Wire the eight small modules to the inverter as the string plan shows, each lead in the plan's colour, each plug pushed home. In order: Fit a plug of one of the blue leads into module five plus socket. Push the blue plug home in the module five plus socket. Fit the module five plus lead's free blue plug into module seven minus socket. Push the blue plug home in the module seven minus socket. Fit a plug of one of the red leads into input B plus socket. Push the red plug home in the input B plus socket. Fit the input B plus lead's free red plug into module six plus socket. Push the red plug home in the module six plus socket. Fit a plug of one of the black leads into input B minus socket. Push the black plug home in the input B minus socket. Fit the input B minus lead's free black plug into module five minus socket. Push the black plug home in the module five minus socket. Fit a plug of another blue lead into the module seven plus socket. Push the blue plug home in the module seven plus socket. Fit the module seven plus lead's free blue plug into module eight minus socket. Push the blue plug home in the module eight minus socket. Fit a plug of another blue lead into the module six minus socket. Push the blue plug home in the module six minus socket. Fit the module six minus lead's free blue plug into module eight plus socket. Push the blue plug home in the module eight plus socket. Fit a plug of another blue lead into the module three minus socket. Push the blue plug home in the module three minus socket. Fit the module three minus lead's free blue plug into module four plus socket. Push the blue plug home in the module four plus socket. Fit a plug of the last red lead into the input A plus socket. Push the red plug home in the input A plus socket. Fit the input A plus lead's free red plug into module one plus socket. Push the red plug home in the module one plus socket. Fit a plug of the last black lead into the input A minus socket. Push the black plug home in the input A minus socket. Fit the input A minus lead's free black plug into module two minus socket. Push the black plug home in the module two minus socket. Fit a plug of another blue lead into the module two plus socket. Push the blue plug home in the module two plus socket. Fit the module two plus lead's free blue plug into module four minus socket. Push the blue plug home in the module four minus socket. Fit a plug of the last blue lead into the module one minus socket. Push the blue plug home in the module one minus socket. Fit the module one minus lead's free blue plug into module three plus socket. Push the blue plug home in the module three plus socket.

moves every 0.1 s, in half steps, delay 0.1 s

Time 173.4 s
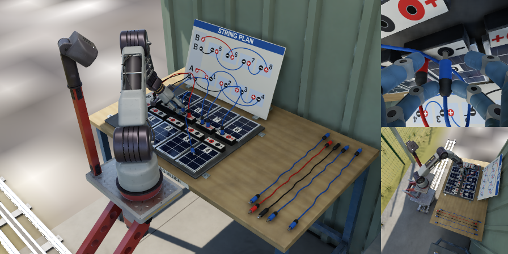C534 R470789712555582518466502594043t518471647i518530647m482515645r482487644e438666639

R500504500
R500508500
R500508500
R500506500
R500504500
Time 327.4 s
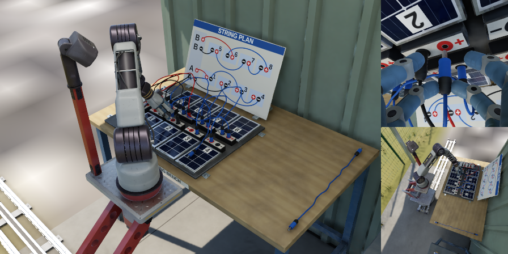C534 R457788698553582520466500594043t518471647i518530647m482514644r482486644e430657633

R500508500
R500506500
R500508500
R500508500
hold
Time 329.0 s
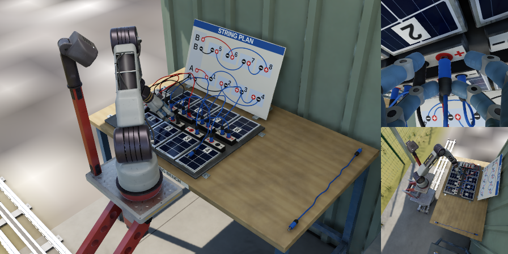C534 R457792699554582520466500594043t518471647i518530647m482514644r482487644e429661636

Rm500510499r500490499
Rm500509498r500491498
Rm500509497r500490498
Rm500506502r500494502
Rm500502504r500498504
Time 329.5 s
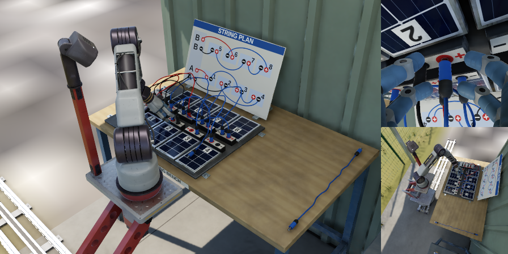C534 R457793698554582520466500594043t518471647i518530647m482523641r482477642e430661636

Rm500497504r500502504
Rm500497502r500503502
Rr500502501
hold
Rm500500501
hold
R500498500
R502480501
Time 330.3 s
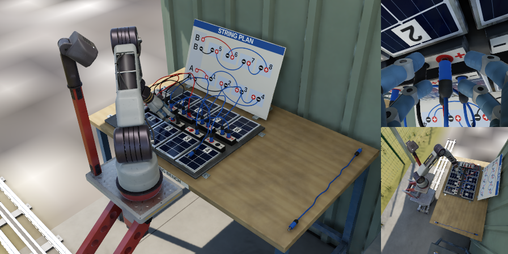C534 R457793698553582520466500594043t518471647i518530647m482523647r482477646e430661636

R501466503
R501470503
hold
hold
hold
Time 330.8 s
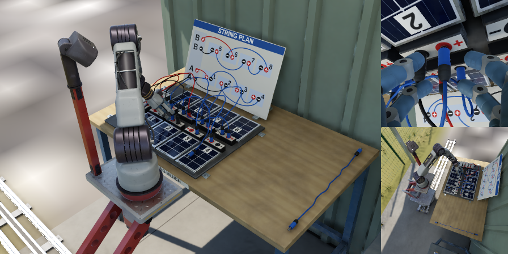C534 R457788699553582520466500594043t518471647i518530647m482523647r482477646e430658634

Rm500486499r500513499
Rm500480493r500520493
Rm500480493r500520493
Rm500481491r500519491
Rm500482490r500518490
hold
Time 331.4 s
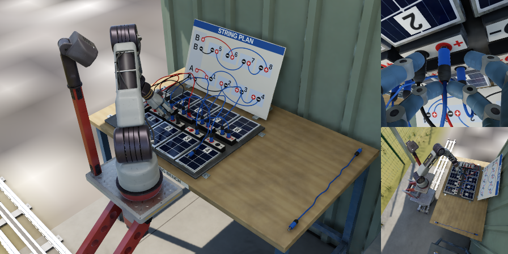C534 R457788699553582520466500594043t518471647i518530647m482509643r482491643e430658634

Rm500482490r500518490
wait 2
R500508500
R501516498
R501522498r500518490
R503530499m500482490
R503536499
R503538497
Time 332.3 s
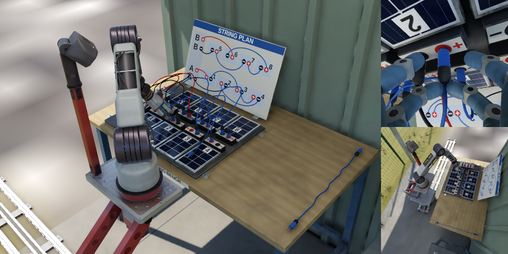C534 R457789699554581520466499594043t518471647i518530647m482509642r482491642e430659635

R500530496
R500528496
R498512495
R498498495
R497496497
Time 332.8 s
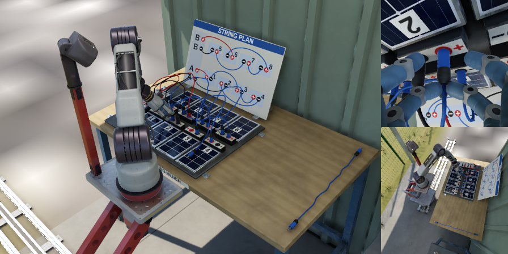C534 R458790699555581520466499594043t518471647i518530647m482509642r482490642e430660635

Rr500518491
R498498499500500500500
Rm500482490
hold
Rm500502499r500498499
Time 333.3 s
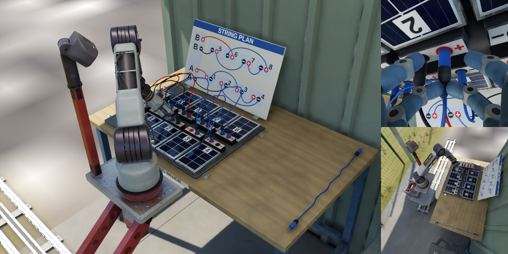C534 R457790699554582520466500594043t518471647i518530647m482509642r482491642e430659635

Rm500509498r500491498
hold
Rm500514502r500486502
Rm500509505r500491505
Rm500504504r500496504
Rm500501504r500499504
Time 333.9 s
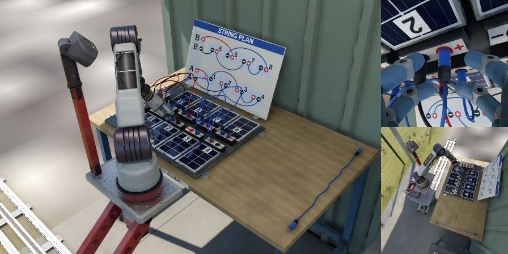C534 R457790699554582520466500594043t518471647i518530647m482522643r482478643e430659634

Rr500500502
hold
hold
R485482494498498499500
R469464485496496498500
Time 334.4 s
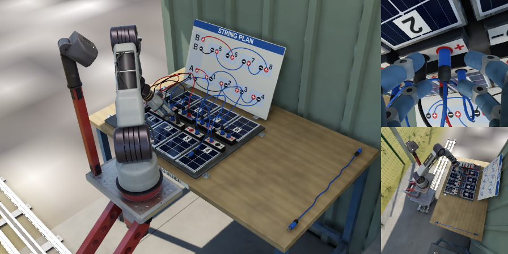C534 R457790699554582520466500594043t518471647i518530647m482523647r482477646e430659634

R464448472489488495500
R471448460479480494500
R479450450469472492500
R488454445459464490500
R495456444454460490500
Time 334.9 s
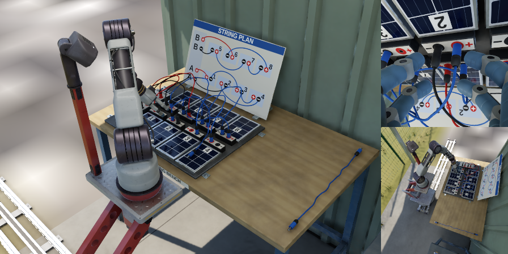C534 R450777689555582515451517585043t518471647i518530647m482523647r482477646e426649626

R499456444452460491500
R504456441451460493500
R508456443451460497500
R514454443450462501500
R523456444449464503500
